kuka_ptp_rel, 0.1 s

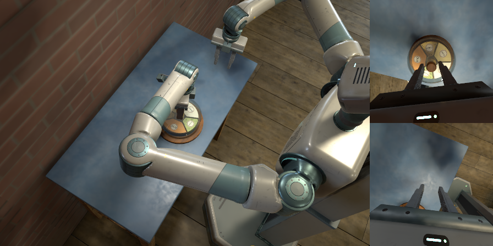R joints 96 45 -94 120 -87 88 -30, 520 -202 147, 0 0 -100, -97 -26 0, 48. L joints 93 27 -97 111 -90 84 -66, 540 73 107, 0 1 -100, 50 -87 0, 48. Torso joints 720. Camera 233 623 1255, 20 -40 -89, -82 -57 7

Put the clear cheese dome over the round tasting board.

L: PTP_REL {A1 0.52, A2 0.02, A3 0.36, A4 -0.01, A5 0.64, A6 0.39, A7 -0.08}
